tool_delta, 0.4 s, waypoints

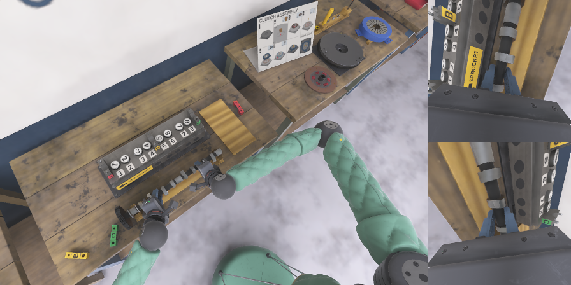R 9 905 280, -41 72 56, -45 -69 56, 21. L -154 912 159, -12 68 73, 45 69 -57, 21. Base. Camera 983, 7 91 40, 100 -8 0

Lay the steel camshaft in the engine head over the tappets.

R499623496498501502479 L504371488502498503479 B500500500
